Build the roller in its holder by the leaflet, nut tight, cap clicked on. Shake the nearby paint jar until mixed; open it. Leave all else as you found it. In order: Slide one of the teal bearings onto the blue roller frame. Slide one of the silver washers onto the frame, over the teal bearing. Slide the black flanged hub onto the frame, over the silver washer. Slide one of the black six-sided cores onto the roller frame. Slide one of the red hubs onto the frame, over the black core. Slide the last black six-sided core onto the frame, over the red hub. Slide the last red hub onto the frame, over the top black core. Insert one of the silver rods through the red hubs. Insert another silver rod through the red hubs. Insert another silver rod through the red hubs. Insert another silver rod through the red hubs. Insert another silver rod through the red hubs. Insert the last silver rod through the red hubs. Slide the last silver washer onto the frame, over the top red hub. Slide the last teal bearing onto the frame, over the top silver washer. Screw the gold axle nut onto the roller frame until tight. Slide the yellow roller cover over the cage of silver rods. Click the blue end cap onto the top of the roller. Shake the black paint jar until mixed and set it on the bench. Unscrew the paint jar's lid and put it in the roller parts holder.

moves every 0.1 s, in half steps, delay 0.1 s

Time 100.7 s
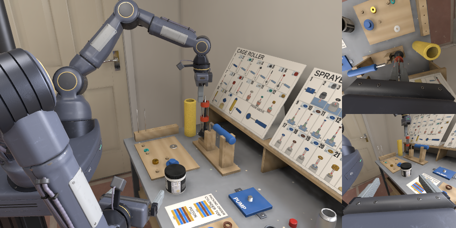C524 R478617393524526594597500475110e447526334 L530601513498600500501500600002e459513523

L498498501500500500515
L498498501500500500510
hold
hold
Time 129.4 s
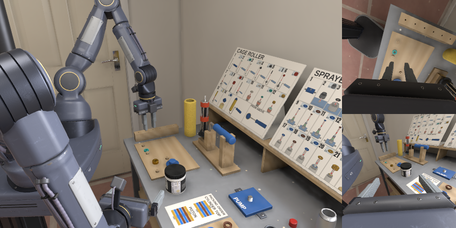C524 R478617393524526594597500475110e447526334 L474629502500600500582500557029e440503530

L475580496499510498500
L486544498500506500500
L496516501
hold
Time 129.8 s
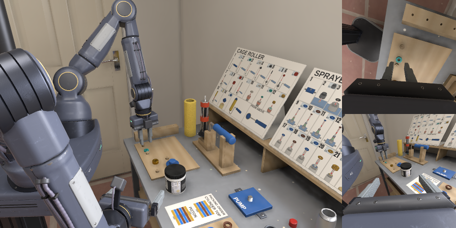C524 R478617393524526594597500475110e447526334 L470643501500600500586500551029e455511526

hold
hold
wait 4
L498530501
L498556501
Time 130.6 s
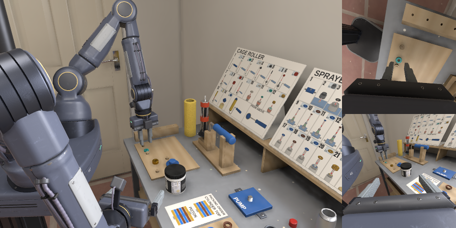C524 R478617393524526594597500475110e447526334 L470643501501600500586499551029e456512526

L497548500
L496524501498500501500
L496510501
L498502501
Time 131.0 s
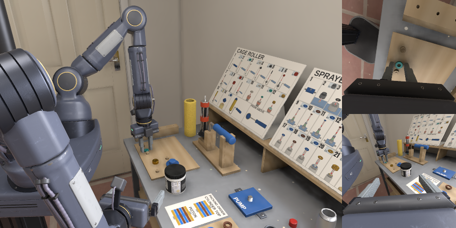C524 R478617393524526594597500475110e447526334 L470653501500600500586500551029e465518521

hold
L500500500500500500486
hold
hold
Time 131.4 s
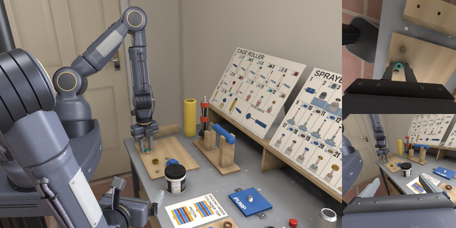C524 R478617393524526594597500475110e447526334 L470653501500600500586500551029e465519521

hold
hold
L496500501
L498494501
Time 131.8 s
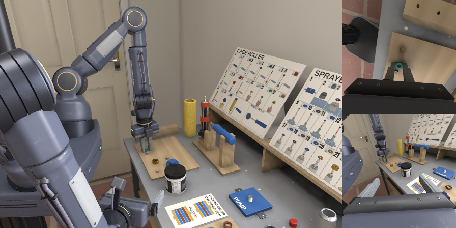C524 R478617393524526594597500475110e447526334 L470653501500600500586500551021e465519521

L508462504502496499492e465474527
L522426507502490499500e432454545
L541418510500482500500
L560426512498476501500
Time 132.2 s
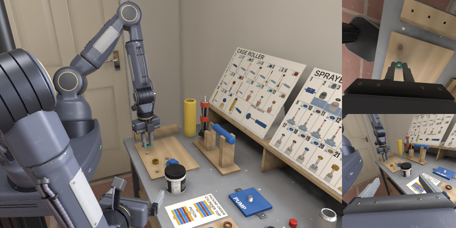C524 R478617393524526594597500475110e447526334 L473645502500600501584499554020e457513526

L570428512498472501500
L571430514500472500500
L572428516500472500500
L572428516500472500500
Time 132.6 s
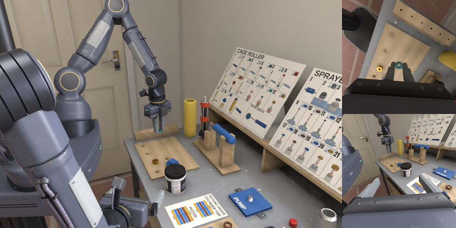C524 R478617393524526594597500475110e447526334 L487629504500600500572500569020e448508531

L572426516499472498500
L568430513499472498500
L572428516500472500500
L571430514502472499500
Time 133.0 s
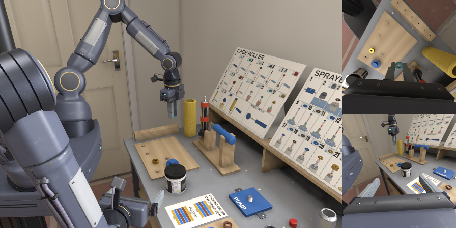C524 R478617393524526594597500475110e447526334 L503613507500600499556500583020e445506530

L571430514502472499500
L569430515500472500500
L569430515500474500500
L569430515500472500500
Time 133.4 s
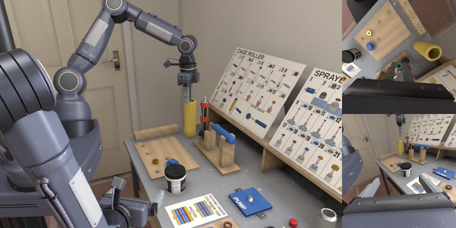C524 R478617393524526594597500475110e447526334 L519598510500600500537500593020e449507528

L565440513500474500500
L557452511502478499500
L533478509502486499500
L512498504
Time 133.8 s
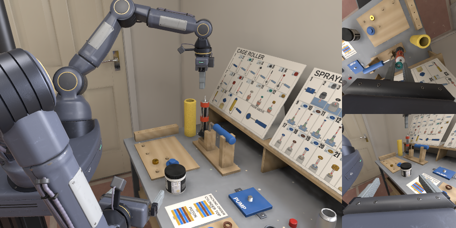C524 R478617393524526594597500475110e447526334 L533585513500600500519500598020e457511524

L501506502
hold
hold
hold
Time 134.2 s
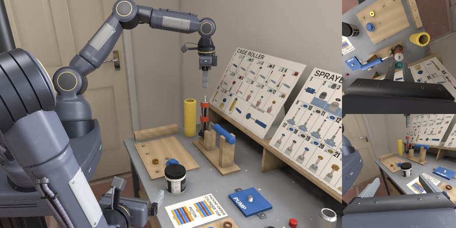C524 R478617393524526594597500475110e447526334 L535585513500600500516500599020e458512523

hold
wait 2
L497524500
L497548500e511516512
L497550502
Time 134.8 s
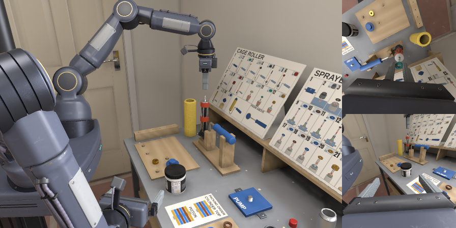C524 R478617393524526594597500475110e447526334 L535588513500600500516500599020e459513523

L498536501
L498524501
L498520501
L498518501
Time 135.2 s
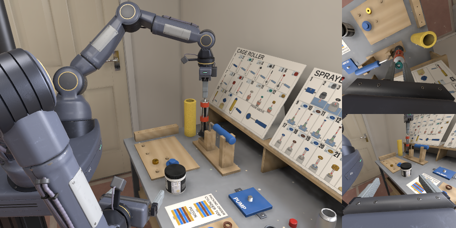C524 R478617393524526594597500475110e447526334 L535596513500600500516500599020e460515525

L497518500
L497518500
L497516502
L497510502
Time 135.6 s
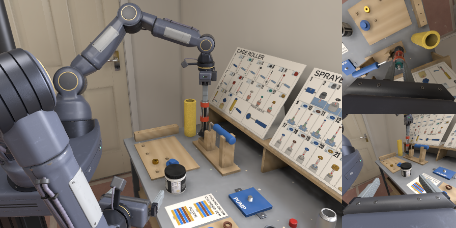C524 R478617393524526594597500475110e447526334 L535600513500600500516500599020e461517525

hold
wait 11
L498502501500500500514
L498502501500500500509
hold
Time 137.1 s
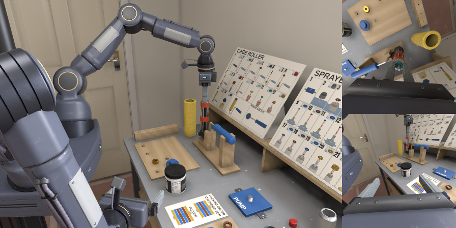C524 R478617393524526594597500475110e447526334 L535601513500600500516500599020e462517525

hold
hold
hold
L498500501
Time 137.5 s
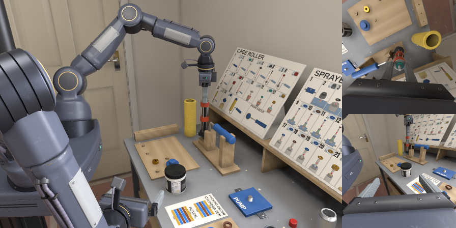C524 R478617393524526594597500475110e447526334 L535601513500600500517500599030e462517525

L494474499499496498500
L487440495499494498500
L460442477500482500500
L430478456500466500500
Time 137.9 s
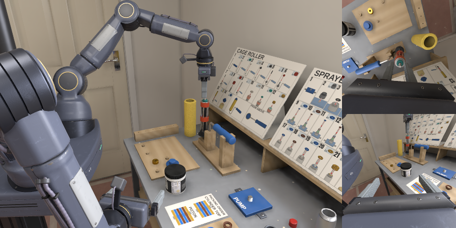C524 R478617393524526594597500475110e447526334 L533593512501600500513500599029e459514525

L414502443500456500500
L409508439500454500509
L410510441498454501500
L410510441498454501500
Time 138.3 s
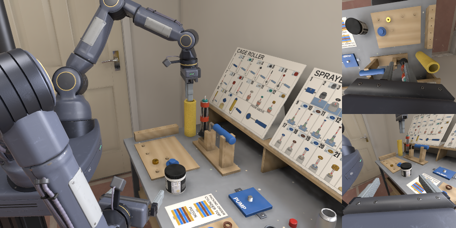C524 R478617393524526594597500475110e447526334 L515594500501600500481500598029e448503522

L415518445498456501500
L420530449500460500500
L430550456500466500500
L445564463498472501500
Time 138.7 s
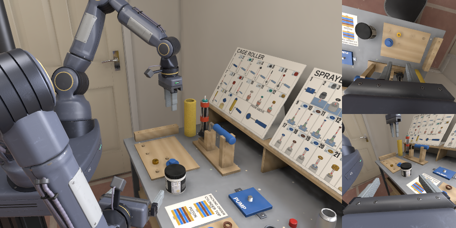C524 R478617393524526594597500475110e447526334 L497599488501600500451500587038e439497518

L452580470498476501500
L462588478500480500500e547522480
L465596478500482500500
L466598480498484501500
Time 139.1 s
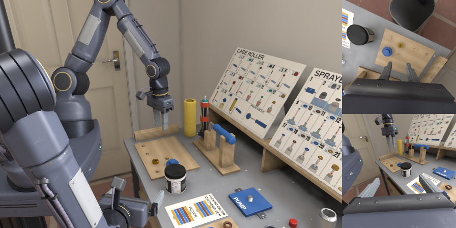C524 R478617393524526594597500475110e447526334 L488618482500600500437500577038e446499513

L466600480500486500500
L473598482499488498500
L480574489499492498500
L492538499500496500500
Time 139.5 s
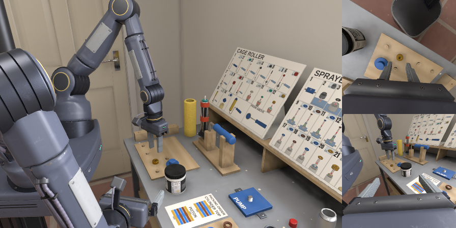C524 R478617393524526594597500475110e447526334 L482640477500600500429500570038e460507502

L497512502
L498502501
hold
hold
L498530501
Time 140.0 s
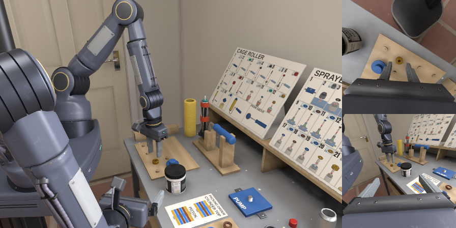C524 R478617393524526594597500475110e447526334 L481642477500600500428500570038e464510498

L498558501
L498552501
L500526503499500498481
L497508502
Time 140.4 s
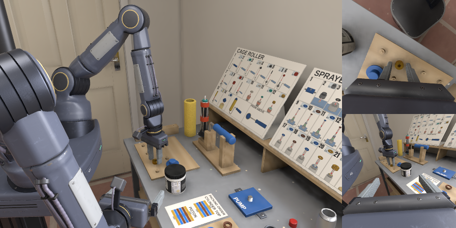C524 R478617393524526594597500475110e447526334 L482651477500600500428500570038e470517492

L497502502
hold
hold
hold
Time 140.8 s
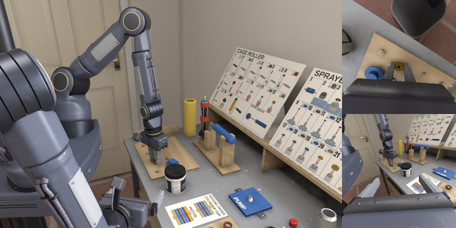C524 R478617393524526594597500475110e447526334 L481653477500600500428500570025e470518491

L500492503500500500492
L507460507500490500500
L516426513500476500500
L534416528500454500500e449452567
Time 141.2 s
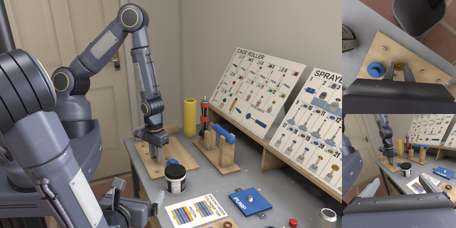C524 R478617393524526594597500475110e447526334 L483647478500600500425500566024e468515494

L549422539500434500500e455464558
L558428540500424500500e463472541
L558430540500424500500
L558428540500426500500
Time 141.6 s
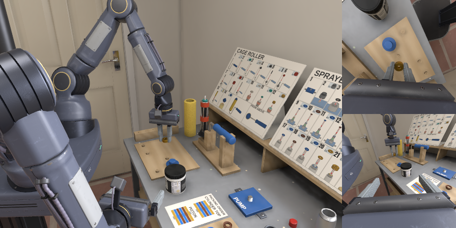C524 R478617393524526594597500475110e447526334 L494630485500600500402500522024e458506506

L559426542500424500500
L558428540500424500500
L558430540500426500500
L559428542500426500500
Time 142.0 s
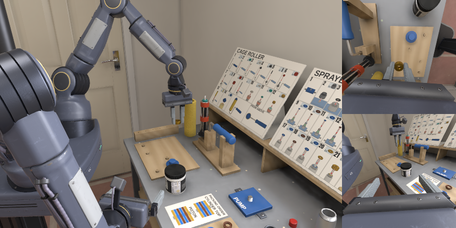C524 R478617393524526594597500475110e447526334 L507614494500600500406500465024e452502508

L560426544500424500500
L559426542502424499500
L558428540502424499500
L556430539500426500500
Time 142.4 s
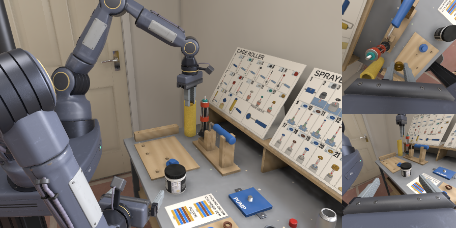C524 R478617393524526594597500475110e447526334 L520598503500600500440500420024e451501506

L556430541500424500500e524518496
L553438541500428500500
L547450536500438500500e535524483
L529474521500460500500e527518479
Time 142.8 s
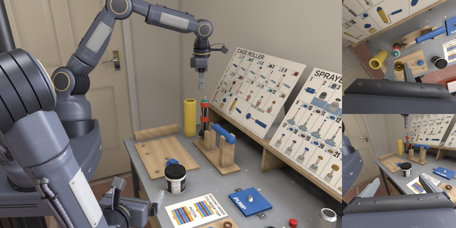C524 R478617393524526594597500475110e447526334 L532584512500600500492499400024e456504504

L509500506e512510486
L500506503500498497500
L497502502
hold
